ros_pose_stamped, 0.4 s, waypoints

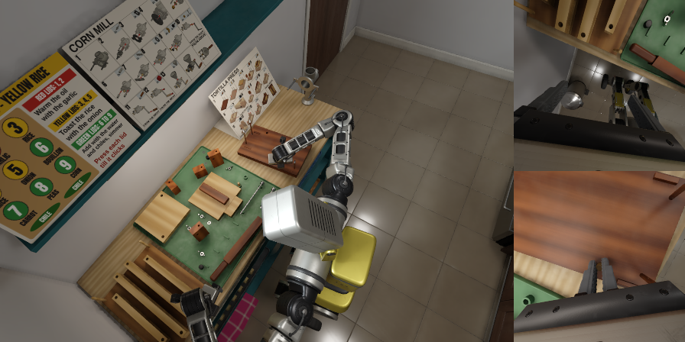R 352 -387 47, 16 -31 -94, -89 -45 0, 10. L 310 329 216, 0 0 -100, 0 -100 0, 110. Base. Camera 45 290 1279, 28 -41 -87, -91 -41 -9
right_pose: {position: {x: 0.3516, y: -0.3866, z: 0.0466}, orientation: {x: 0.839, y: -0.516, z: 0.149, w: 0.092}}
right_gripper: {position: 0.0105}
left_pose: {position: {x: 0.3104, y: 0.3286, z: 0.2162}, orientation: {x: -1.000, y: 0.000, z: 0.002, w: 0.001}}
left_gripper: {position: 0.1100}
base: {forward: 0.0000, left: 0.0000, turn_left: 0.000}

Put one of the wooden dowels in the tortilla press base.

right_pose: {position: {x: 0.3510, y: -0.3860, z: 0.0443}, orientation: {x: 0.839, y: -0.517, z: 0.148, w: 0.087}}
right_gripper: {position: 0.0285}
left_pose: {position: {x: 0.3105, y: 0.3287, z: 0.2161}, orientation: {x: -1.000, y: 0.000, z: 0.002, w: 0.001}}
